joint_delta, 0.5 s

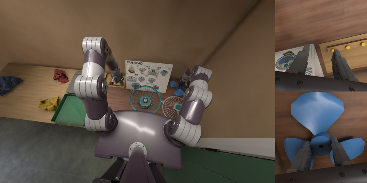R joints 20 75 12 55 0 39 -28, 539 -366 38, 0 0 -100, -14 99 0, 44. L joints 7 35 28 96 2 21 -33, 432 231 142, -1 -1 -100, 41 91 -1, 51. Torso joints 774. Base. Camera 6 7 870, 45 6 -89, 13 -99 0

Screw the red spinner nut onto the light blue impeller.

R500500500500500500500490 L540682432294490586683497 B500500500
